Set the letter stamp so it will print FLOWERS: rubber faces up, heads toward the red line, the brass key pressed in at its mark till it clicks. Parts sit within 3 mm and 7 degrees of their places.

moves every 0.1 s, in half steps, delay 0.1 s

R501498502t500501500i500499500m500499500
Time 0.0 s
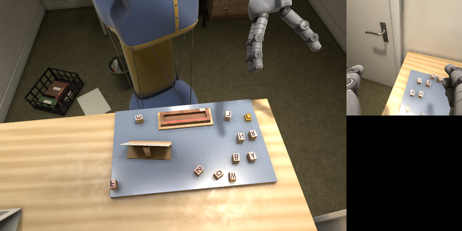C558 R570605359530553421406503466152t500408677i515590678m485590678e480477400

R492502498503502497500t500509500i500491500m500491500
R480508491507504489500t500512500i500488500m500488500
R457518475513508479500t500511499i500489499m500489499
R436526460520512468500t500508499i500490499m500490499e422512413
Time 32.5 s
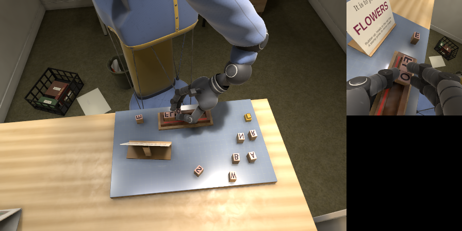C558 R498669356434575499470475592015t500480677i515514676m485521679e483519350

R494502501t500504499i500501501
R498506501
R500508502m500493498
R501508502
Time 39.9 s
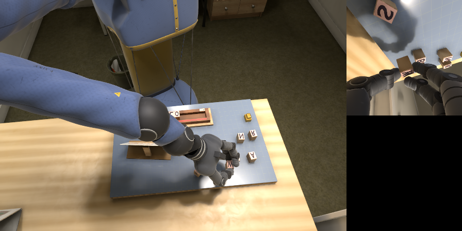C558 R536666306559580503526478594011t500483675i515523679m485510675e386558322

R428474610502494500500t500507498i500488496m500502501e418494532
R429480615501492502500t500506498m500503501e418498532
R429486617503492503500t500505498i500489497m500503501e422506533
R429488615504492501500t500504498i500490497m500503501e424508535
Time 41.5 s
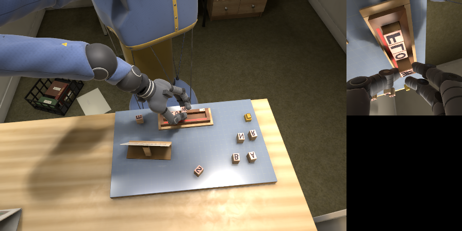C558 R503668357558581511516476596013t500482676i515523678m485512675e350566335

R496502499502502499500i500488496m500502500
R494504501502502499500
R494504501502504499500
R498504501
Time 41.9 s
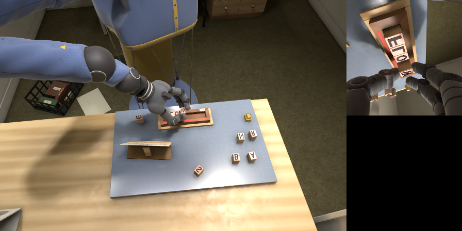C558 R502669357559580511517474595014t500482676i515522678m485514675e348568336

R500506502
R500508502t500507497i500487496m500499500
R500508502
R499508504
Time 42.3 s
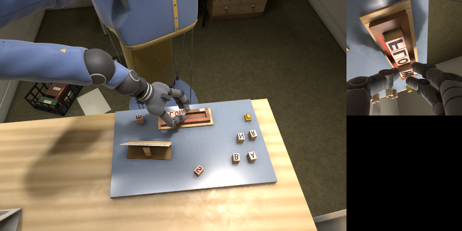C558 R501671357559580511518473595014t500482676i515522678m485514675e348569336

R499508504t500508498
R498506501
R496502501
R496502501t500507497i500489496
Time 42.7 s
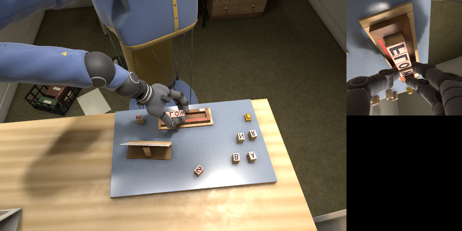C558 R501673357559580511518473595014t500481677i515522678m485513675e348570336

R499504504t500506498i500490497m500501501
Rt500505498m500502501
Ri500490497
R500498502t500504498i500491497
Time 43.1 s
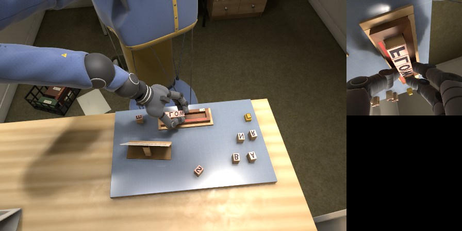C558 R501674357559580511518473595015t500481677i515522678m485515676e347571336

Rm500501500
Rt500503499i500493498
Rt500501500i500498499
Rt500499500i500501500
Rt500498500i500502500m500502500
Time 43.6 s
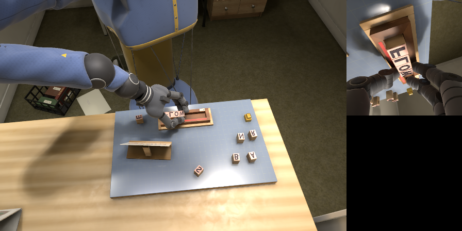C558 R501674357559580511518473595016t500481677i515523678m485515676e347571336

Rt500497500i500503500m500503500
Rt500495500i500504500m500505500
Rt500492500m500506501
Rt500492500i500500499m500506501
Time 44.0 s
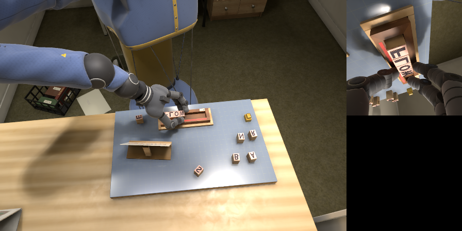C558 R500674357559580511518473595021t500479676i515526679m485518676e347571336

R501496502t500491501i500500499m500507502
R501480502t500490501i500501500m500506501
R498462500498496500500t500497500e488482514
R484454490485478505500t500501500
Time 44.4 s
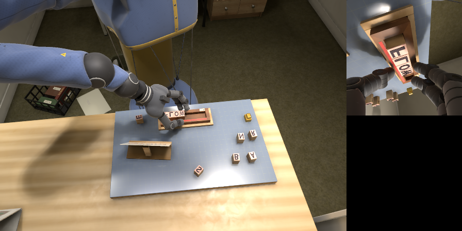C558 R500673357559580511518473595035t500469677i515527678m485526678e347571336

R468456480469454509500m500501500
R449468480459434515500
R437482487454422520500t500501500e502456511
R431490496455416524500e518448504
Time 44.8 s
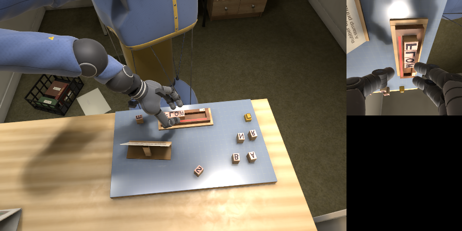C558 R494665353552585512491492599036t500469677i515528678m485528678e344564340

R429496504460412528500
R431500506470410530500e532474485
R430502508476412531500e543472482
R431508512484414533500e559460477
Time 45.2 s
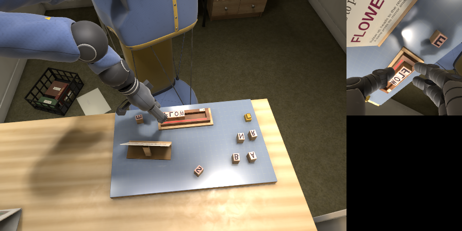C558 R478664353529595512434511574036t500470677i515528678m485528678e348555340

R436510520490418533500e567450477
R444516526495428530500
R455518526498444524500
R470524522500468516500
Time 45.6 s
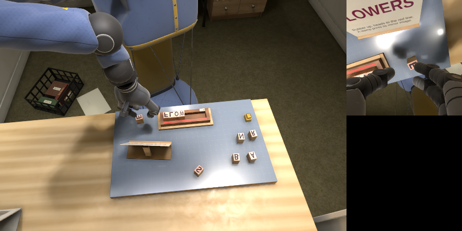C558 R464667355502599513403498525036t500470677i515528678m485528678e360547336

R486526515502486509500
R496518507
hold
hold
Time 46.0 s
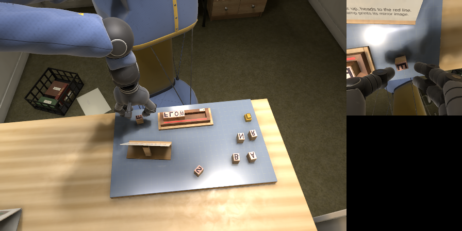C558 R459672358492599513401491510036t500470677i515528678m485528678e366547332

R501496504
hold
hold
R506508499498504500500
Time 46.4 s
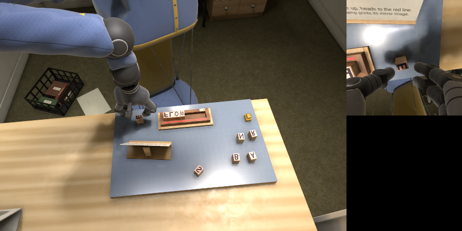C558 R459672358492599513401491510036t500470677i515528678m485528678e367547332

R513520499498506500500
R510524500498506500500
R503520503t500504500i500495500m500496500e501510496
R499510504t500508500i500493500m500493500e494506501
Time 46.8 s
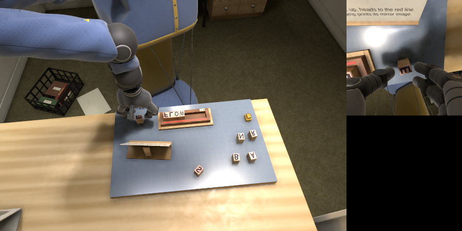C558 R461675358493599513401491512036t500470677i515528678m485528678e369549331

Rt500506499i500495499m500495499
Rt500502500i500497500m500498500
Rt500504500i500495500m500496500
hold
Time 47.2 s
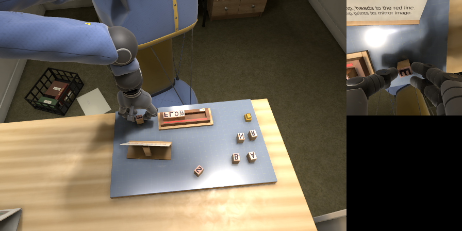C558 R461677358493599512401492513023t500477676i515522678m485523678e369549331

Rt500504500i500499500m500496500
R501498502t500507497i500493497m500495498
R501494502t500515494i500486495m500490496
R501480502500498500500t500516493i500484494m500490496
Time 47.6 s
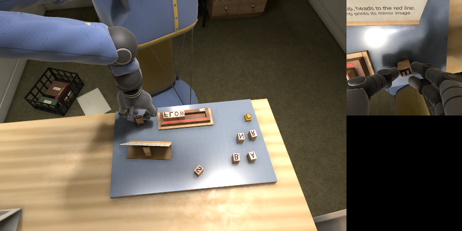C558 R461677358493599512401492513018t500479676i515522679m485518677e369549330

R505462503500502500500i500483494
R524444504499520498500t500512495
R545436502499542498500t500510496i500485495m500500501e499472512
R566442501499564498500t500510497e516472504
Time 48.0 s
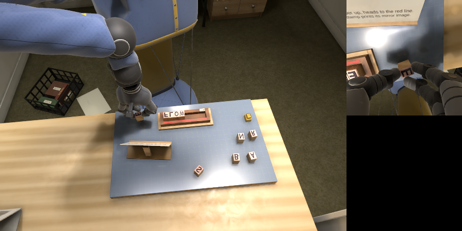C558 R463670358495599512402492519011t500482675i515522679m485509674e368546332

R580454501500578498500t500509497i500486496m500502501e526482496
R582466501500584498500t500508498i500487496e531488491
R584472502502588499500t500506498i500488496m500502501e534496488
R584476502502588499500t500505498m500503501e541498485
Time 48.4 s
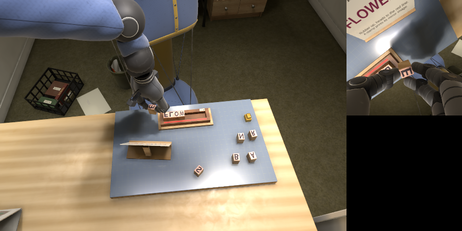C558 R478661358502599512425494566012t500482676i515522679m485510675e374540332

R586484502502588499500t500505498i500489496m500503501e545500482
R586490502504588499500t500504499i500490497m500503501e552502482
R586500502504588499500i500489497e559510477
R576516502504580499500t500505498i500488496m500501500e557516477
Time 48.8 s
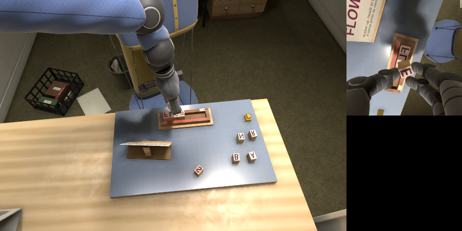C558 R496657358509599510479492598014t500481676i515522679m485513676e387538328

R555538503502558499500t500507498m500499500e547528476
R533550502502534499500e530536478
R514546501500516498500e512534484
R504530501t500506498i500490497m500501500
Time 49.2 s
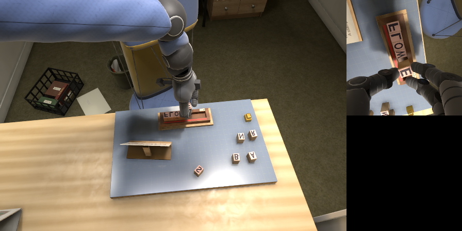C558 R508664358513599507523490597014t500480676i515521678m485513676e399542324

R499514504t500505498i500491497
hold
Rt500504499i500491498m500501501
Rt500505498i500490497
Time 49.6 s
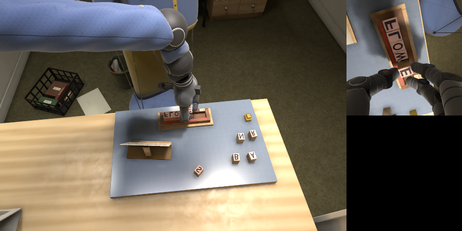C558 R509669358514599507525490596015t500480677i515521679m485514676e400545323

R500498502t500506498
R498498501500502500500t500505498i500491497
R496500501500506502500i500492498
R496500501500506502500t500504499m500501500
R498502501498504501500
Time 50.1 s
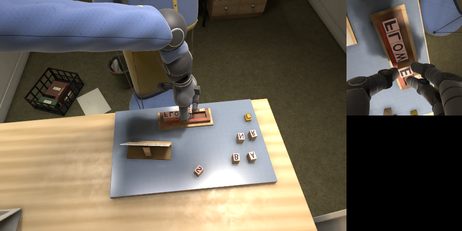C558 R508669357513599506527490596016t500480677i515521679m485515677e400545323

R498504501
R499506504t500504499i500493498
R500508502m500501500
R500508502t500503499
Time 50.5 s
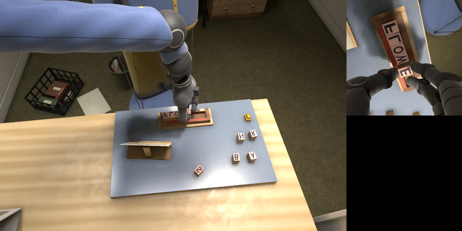C558 R508670357513599505529491595017t500479677i515521679m485516677e400546322

R500508502
R499506504
R497504503t500504499
R495502503
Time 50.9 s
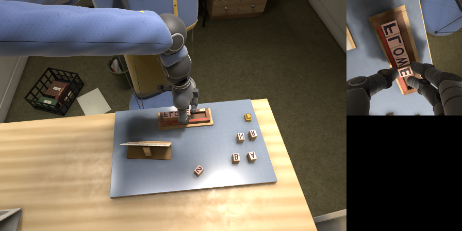C558 R507672357513599505528491595017t500479677i515521679m485516677e401547322

R498504501
R500504502
R500502502
hold
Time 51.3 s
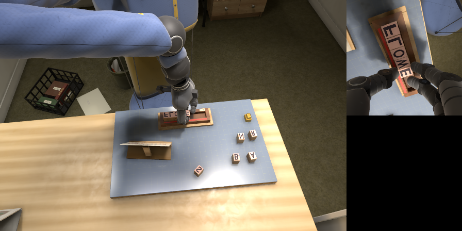C558 R507673357513599505528491595017t500479677i515521679m485517677e400548321

Rt500503499
Ri500494498
Rt500502499i500496499
Rt500501500i500499500
Rt500499500i500501500m500501500
Rt500497500i500502500m500503500
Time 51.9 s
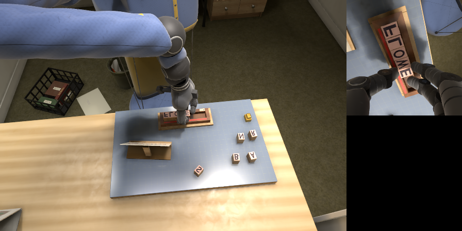C558 R507674357513599505528491595018t500479677i515522679m485517677e400548321

Rt500496500i500503500m500505500
Rt500494499i500505499m500506500
Rt500496500i500503499m500505501
Rt500498500i500501499m500504501
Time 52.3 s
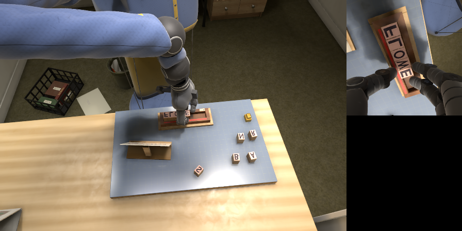C558 R506674357513599505528491595028t500474677i515526679m485522677e400548321

R501492502t500497500i500503500m500506501
R501478502m500505500
R510464500500500498500i500502500e490482508
R530454493501498494500e490482508
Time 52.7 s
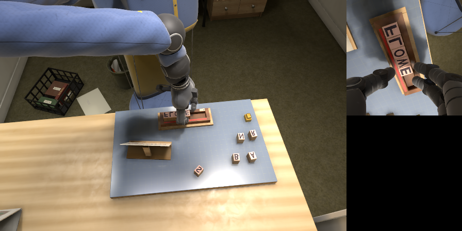C558 R507671357513599505528491595035t500470677i515528679m485528678e399547322

R558456481503496488500e496498501
R586470469503494480500e499518494
R603486463502494474500e507532487
R610494461503494472500e510542484
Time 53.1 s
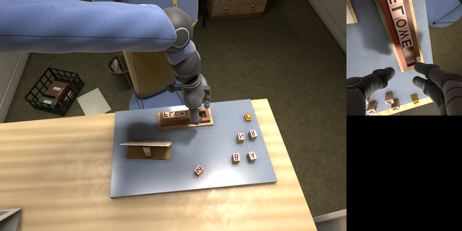C558 R521664352523597508524487596036t500470677i515529678m485528678e400546322

R610498461503494472500e513550480
R610502461501494469500e515554481
R608504462501494469500
R603510465501494471500
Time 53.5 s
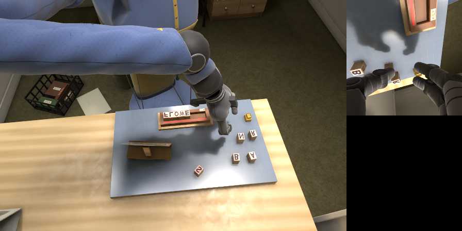C558 R545664344541591511517480597036t500470677i515529678m485528678e405554319

R592514467500494473500
R576520473499496477500e520556486
R554524482500498484500e511542490
R528526494
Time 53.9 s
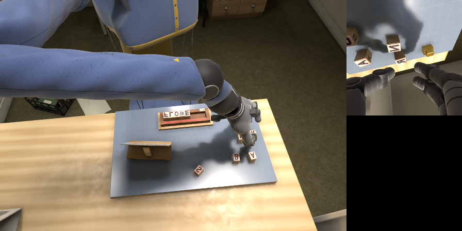C558 R561667338553584514510477597036t500470677i515529678m485528678e411564316

R508524500
hold
R499502504
hold
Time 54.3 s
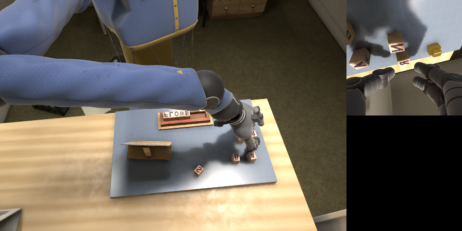C558 R565672337556582515509477597036t500470677i515529678m485528678e413569315

hold
R501512504499502498500
R499524506497502497500t500503500i500497500m500497500
R499528506499502498500t500505499i500496499
